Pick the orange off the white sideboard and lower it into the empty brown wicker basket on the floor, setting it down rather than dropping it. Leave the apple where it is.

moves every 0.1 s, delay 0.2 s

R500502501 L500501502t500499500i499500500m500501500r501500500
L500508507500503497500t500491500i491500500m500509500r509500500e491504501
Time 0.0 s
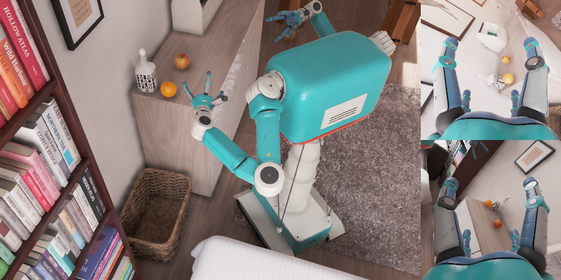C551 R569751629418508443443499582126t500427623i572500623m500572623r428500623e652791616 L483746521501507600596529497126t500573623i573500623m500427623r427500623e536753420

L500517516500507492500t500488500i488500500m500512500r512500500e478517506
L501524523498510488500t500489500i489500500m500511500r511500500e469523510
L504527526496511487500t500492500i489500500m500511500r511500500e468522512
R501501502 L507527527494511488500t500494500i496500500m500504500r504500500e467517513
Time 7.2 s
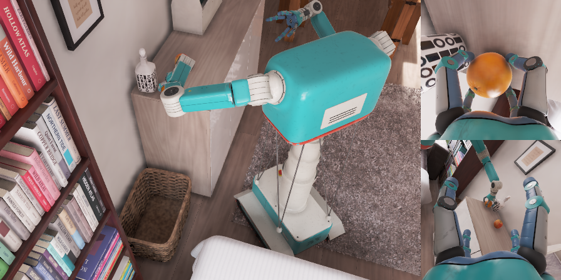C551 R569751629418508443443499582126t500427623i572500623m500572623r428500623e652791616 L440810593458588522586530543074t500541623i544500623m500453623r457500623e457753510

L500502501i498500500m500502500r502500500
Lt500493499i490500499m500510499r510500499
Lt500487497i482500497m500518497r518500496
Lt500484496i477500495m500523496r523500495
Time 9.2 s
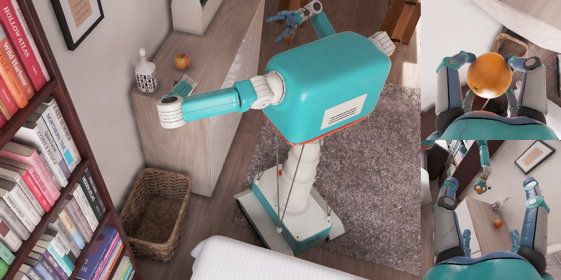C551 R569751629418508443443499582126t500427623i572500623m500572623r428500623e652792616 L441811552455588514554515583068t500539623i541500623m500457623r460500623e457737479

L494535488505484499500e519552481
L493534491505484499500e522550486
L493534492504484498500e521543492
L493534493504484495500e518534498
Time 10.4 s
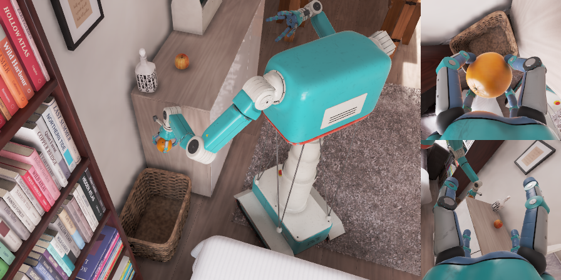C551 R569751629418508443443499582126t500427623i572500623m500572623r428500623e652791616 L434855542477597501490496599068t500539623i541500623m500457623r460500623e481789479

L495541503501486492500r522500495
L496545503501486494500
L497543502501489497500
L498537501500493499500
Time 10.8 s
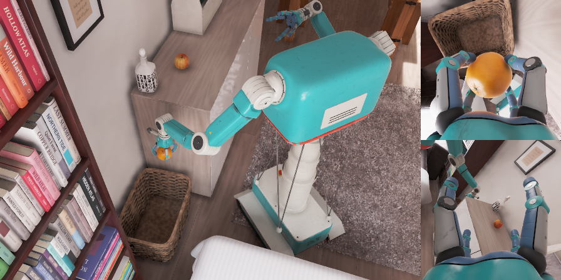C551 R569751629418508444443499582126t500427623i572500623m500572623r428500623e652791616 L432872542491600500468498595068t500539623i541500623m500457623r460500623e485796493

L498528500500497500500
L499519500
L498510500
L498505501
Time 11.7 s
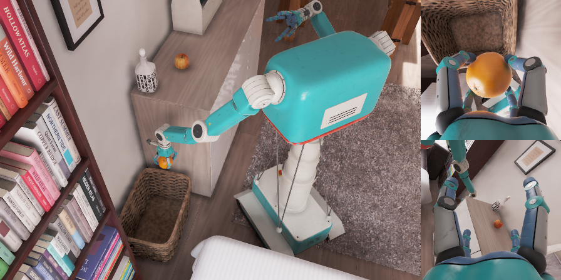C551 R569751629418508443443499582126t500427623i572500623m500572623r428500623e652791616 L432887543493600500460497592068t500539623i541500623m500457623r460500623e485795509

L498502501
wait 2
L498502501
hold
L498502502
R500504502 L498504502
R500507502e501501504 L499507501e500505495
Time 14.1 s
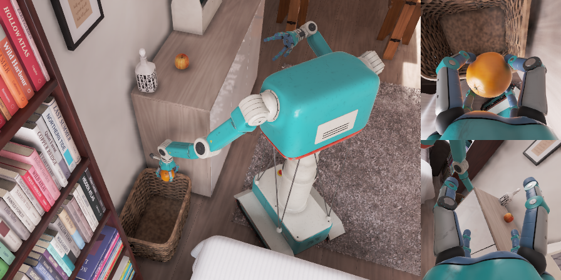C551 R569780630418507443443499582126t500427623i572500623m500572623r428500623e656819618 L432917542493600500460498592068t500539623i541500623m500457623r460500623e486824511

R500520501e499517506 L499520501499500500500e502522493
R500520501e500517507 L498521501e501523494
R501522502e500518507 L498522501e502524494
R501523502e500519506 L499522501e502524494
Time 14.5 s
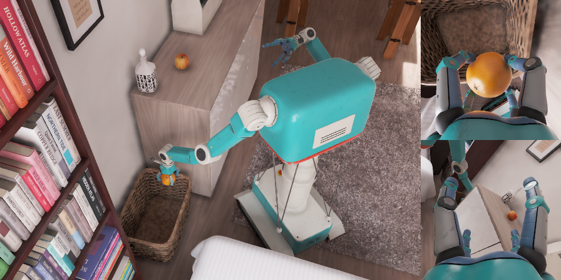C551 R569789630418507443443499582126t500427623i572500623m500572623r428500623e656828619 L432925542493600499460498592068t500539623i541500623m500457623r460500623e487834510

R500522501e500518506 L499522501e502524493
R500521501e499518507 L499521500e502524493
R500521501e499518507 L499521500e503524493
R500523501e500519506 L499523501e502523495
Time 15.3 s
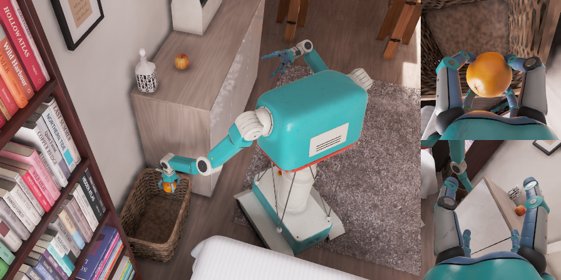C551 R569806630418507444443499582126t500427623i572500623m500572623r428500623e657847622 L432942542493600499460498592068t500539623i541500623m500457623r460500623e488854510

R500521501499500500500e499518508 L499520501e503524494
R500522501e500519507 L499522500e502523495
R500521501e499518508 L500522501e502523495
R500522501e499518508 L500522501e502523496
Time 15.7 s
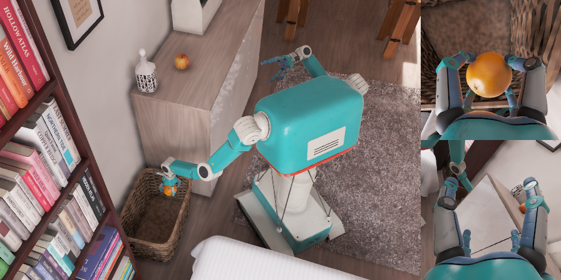C551 R569816630418507443443500582126t500427623i572500623m500572623r428500623e658857623 L432952541493600499460498592068t500539623i541500623m500457623r460500623e488864509

R501521501e500518508 L499520500e502523495
R501521501e500518508 L499520500e502523495
R500521501e499518508 L499521501e502523496
R500521501e499518509 L499521501e502523496
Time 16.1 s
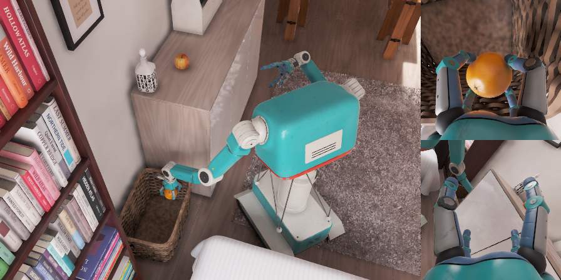C551 R569823630418507443443500582126t500427623i572500623m500572623r428500623e659866625 L432960541493600499460498592068t500539623i541500623m500457623r460500623e489874509

R500522501e500518509 L499521500e502523496
R500521501e500518509 L499520500e503523496
R500520500e499518509 L499520501e503523496
R501521500e500518509 L499521501e502523497
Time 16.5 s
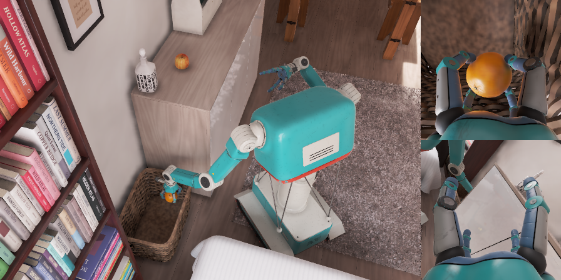C551 R569833630418507443443500582126t500427623i572500623m500572623r428500623e659876626 L432970541493600499460498592068t500539623i541500623m500457623r460500623e490884509

R501521501e500518509 L500521501e503523497
R500520501e500517510 L499520501e503523497
R500520501e500517511 L499520501e503523497
R501519500e500517512 L499518502e504523496
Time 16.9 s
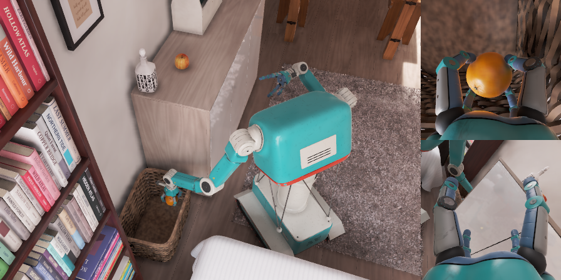C551 R569842630418507443443500582126t500427623i572500623m500572623r428500623e660885628 L432978542493600499460498592068t500539623i541500623m500457623r460500623e490894509

R501515500e499515513 L499515501e505523495
R500512500501500500500e499510512 L499511501e504518497
R500509500e500504509 L499508501e504512499
R501506500e501500507 L499505502501499500500e503506500
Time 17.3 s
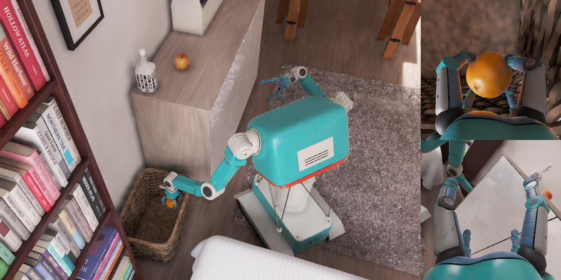C551 R569849630418507443443500582126t500427623i572500623m500572623r428500623e661894632 L432986542493600499460498592068t500539623i541500623m500457623r460500623e492905509

Re501498506 L499503501e503503500
R500502501 Le502501499
hold
hold
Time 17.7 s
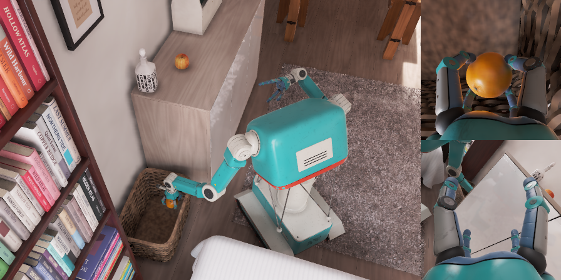C551 R569851630418508444443499582126t500427623i572500623m500572623r428500623e662896634 L431988543493600500459497591068t500539623i541500623m500457623r460500623e493908510

L500502500
hold
hold
hold
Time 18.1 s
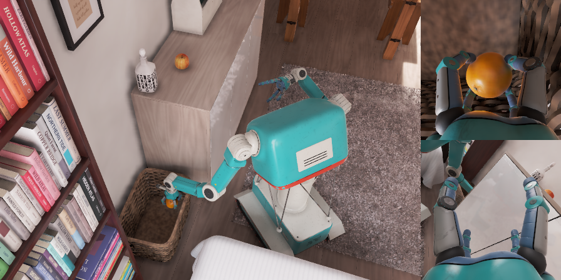C551 R569851630418508443443499582126t500427623i572500623m500572623r428500623e662895634 L431988543493600500459498591068t500539623i541500623m500457623r460500623e493908510

hold
hold
L499502500
L499506500
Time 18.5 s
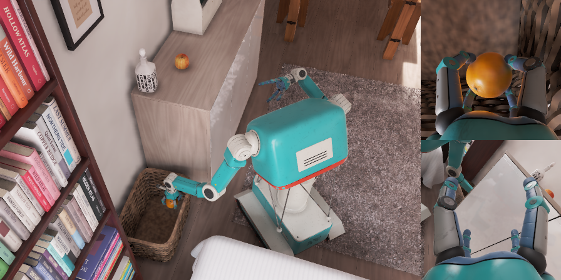C551 R569851630418508443443499582126t500427623i572500623m500572623r428500623e662895634 L431988543493600500459498591068t500539623i541500623m500457623r460500623e493908510

L499511500
L499519500
L499525500
L499524500
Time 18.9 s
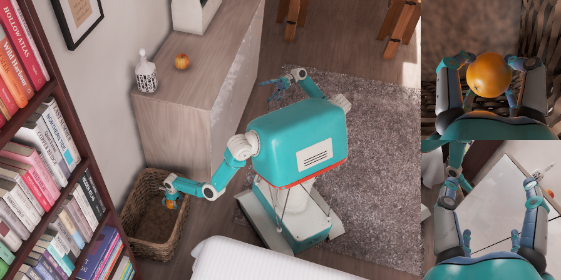C551 R569851630418508444443499582126t500427623i572500623m500572623r428500623e662895634 L431990543494600500459498591068t500539623i541500623m500457623r460500623e492908511

L499521500
L499515500
L499509500
L499505500
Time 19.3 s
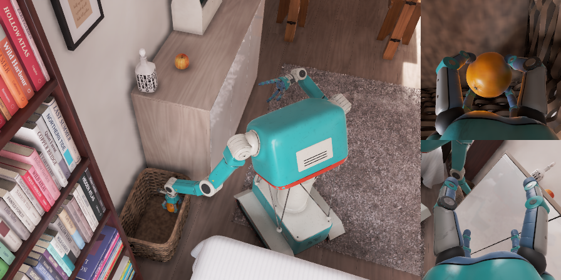C551 R569851630418508444443499582126t500427623i572500623m500572623r428500623e662895634 L431999543494600500459498591068t500539623i541500623m500457623r460500623e489907518

hold
hold
hold
L499503500
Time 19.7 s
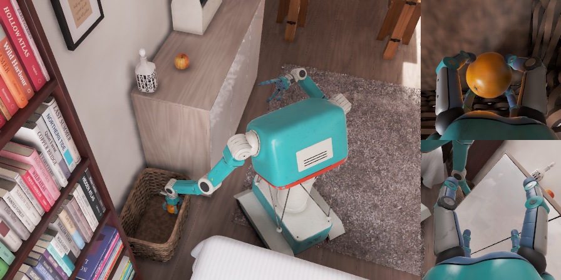C551 R569851630418508444443499582126t500427623i572500623m500572623r428500623e662895634 L432999543494600500459498591068t500539623i541500623m500457623r460500623e488907519

L499506500
L498507501
L498506500
L498506501
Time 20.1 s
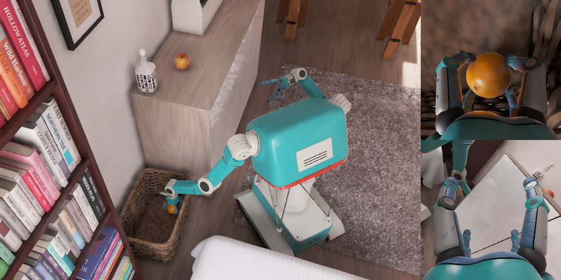C551 R569851630418508444443499582126t500427623i572500623m500572623r428500623e662895634 L432999543493600500459498591068t500539623i541500623m500457623r460500623e487907520

L499506501
L499506500
L499506500
L498506501
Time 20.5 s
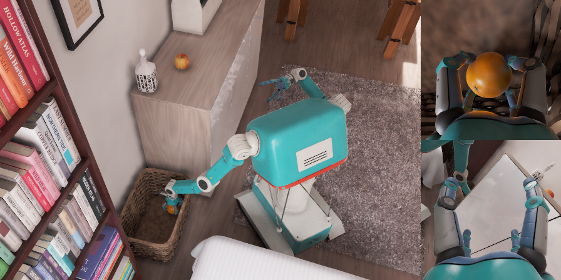C551 R569851630418508444443499582126t500427623i572500623m500572623r428500623e662895634 L431999543493600500459497591068t500539623i541500623m500457623r460500623e486906522

L498507500
L499503500
L499502500
hold
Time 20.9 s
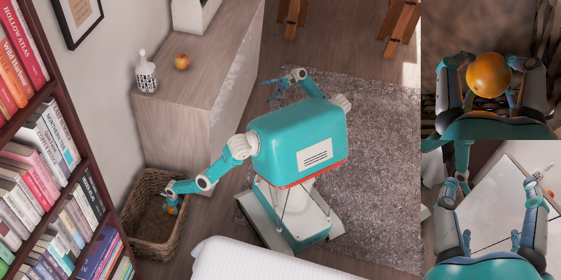C551 R569851630418508444443499582126t500427623i572500623m500572623r428500623e662895634 L431999543494600500459498591068t500539623i541500623m500457623r460500623e484905524

hold
hold
hold
Li478500495
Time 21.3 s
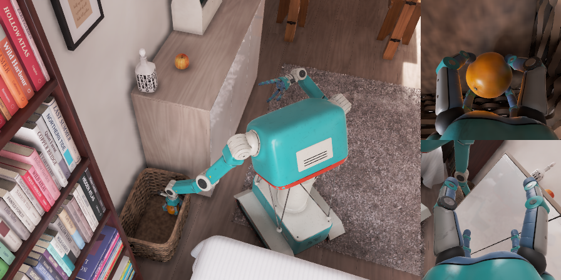C551 R569851630418508443443499582126t500427623i572500623m500572623r428500623e662896633 L432999543494600500459498591068t500539623i541500623m500457623r460500623e485905523

Lt500488498i482500497m500517497r517500496
Lt500500501i496500500m500505500r504500500
Lt500511501i508500501m500493501r490500501
Lt500513500i511500500m500490500r488500500
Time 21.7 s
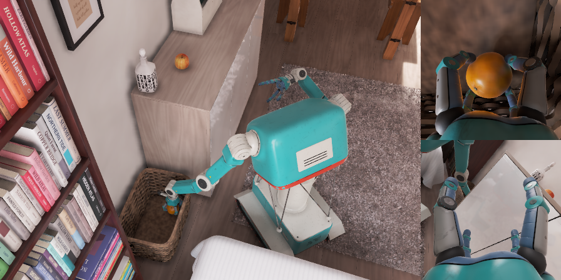C551 R569851630418508443443499582126t500427623i572500623m500572623r428500623e662896634 L432999543493600500459498591068t500539623i541500623m500457623r460500623e485905523

Lt500513499i511500499m500490500r487500499
Lt500506499i506500499m500494499r493500499
Lm500498500
Lt500499500
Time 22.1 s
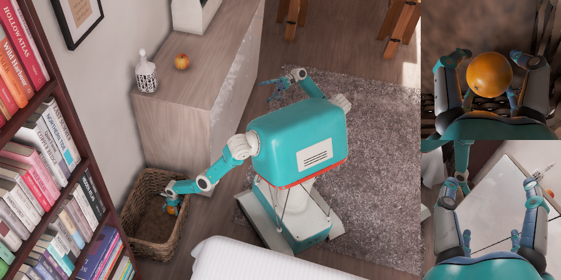C551 R569851630418508443443499582126t500427623i572500623m500572623r428500623e662896634 L432999542494600500459498591089t500552623i551500623m500449623r450500623e485905523

L498500501
L498495501r501500500
L499487500
L500478500
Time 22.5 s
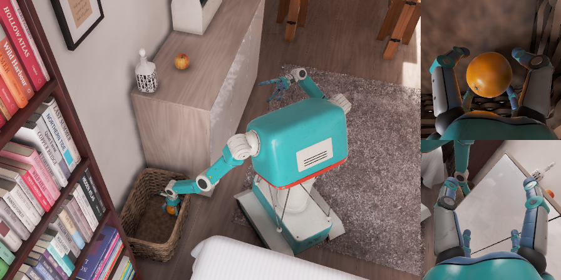C551 R569851630418508443443499582126t500427623i572500623m500572623r428500623e662895634 L431999543493600500459497591093t500553623i553500623m500447623r447500623e485905523

L500468500
L500460500
L500455501
L499453501
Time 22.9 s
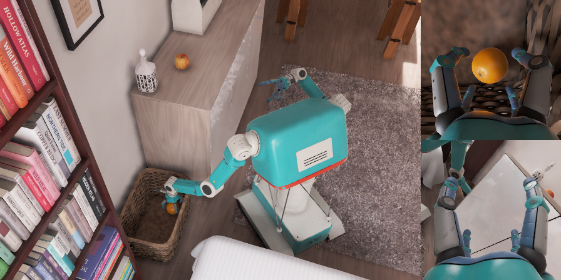C551 R569851630418508443443499582126t500427623i572500623m500572623r428500623e662896634 L431994543493600500459498591092t500553623i553500623m500447623r447500623e491908514

L500452501500501503500
L500452501500500508500e510498477
L501453501499500512500e511498477
L501453501499501515500e515501484
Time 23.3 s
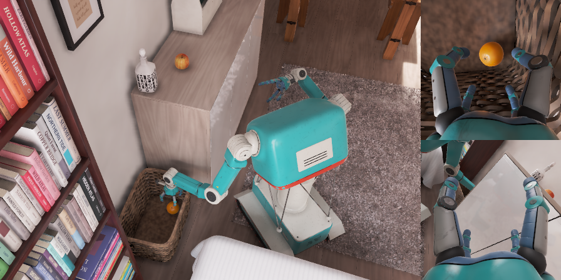C551 R569851630418508443443499582126t500427623i572500623m500572623r428500623e662896634 L431973543491600500460497591092t500553623i553500623m500447623r447500623e496909505

L502454501500500515500e519504494
L501456501500500515500e515503496
L500461501499500513500e510502499
L501469501499500509500e508503506
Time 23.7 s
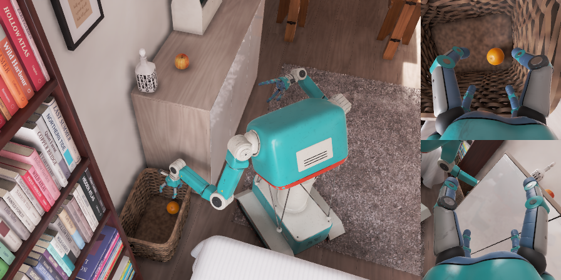C551 R569851630418508443443499582126t500427623i572500623m500572623r428500623e662896633 L431952543471596499461489592092t500553623i553500623m500447623r447500623e503909498

L500479501499500506500e505503507
L500488500
L500495500500500501500
L499498501
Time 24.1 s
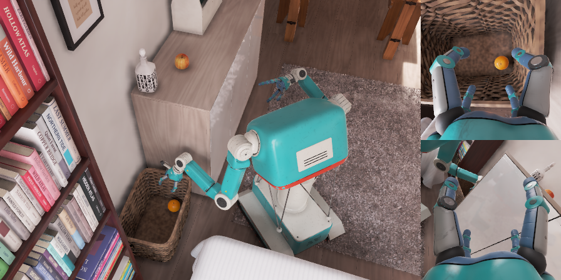C551 R569851630418508443443499582126t500427623i572500623m500572623r428500623e662895633 L431937543457590498463484592092t500553623i553500623m500447623r447500623e508911499

hold
hold
hold
hold
L500501500
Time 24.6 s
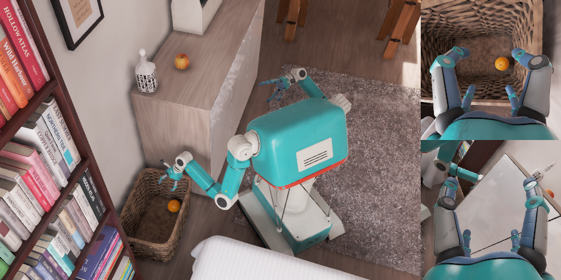C551 R569851630418508443443499582126t500427623i572500623m500572623r428500623e662895633 L431936543456590498464484592092t500553623i553500623m500447623r447500623e508911499

L501500500
hold
hold
hold
hold
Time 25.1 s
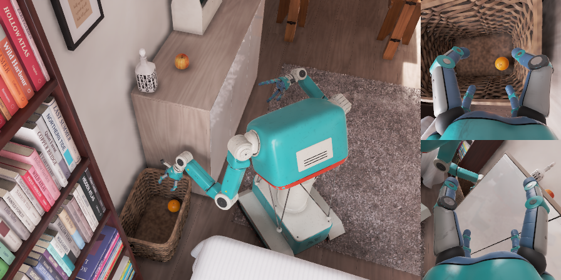C551 R569851630418508443443499582126t500427623i572500623m500572623r428500623e662895633 L431935543456590498464484592092t500553623i553500623m500447623r447500623e508911499

hold
hold
hold
hold
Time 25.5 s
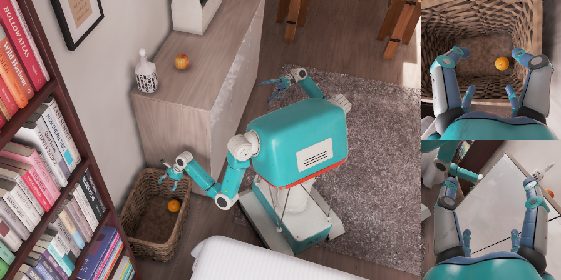C551 R569851630418508443443499582126t500427623i572500623m500572623r428500623e662895633 L432935543456590498464484592092t500553623i553500623m500447623r447500623e508911499

hold
hold
hold
hold
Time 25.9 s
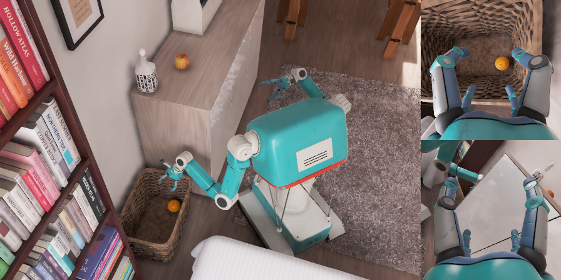C551 R569851630418508443443499582126t500427623i572500623m500572623r428500623e662895633 L432935543456590498464484592092t500553623i553500623m500447623r447500623e508911499

done
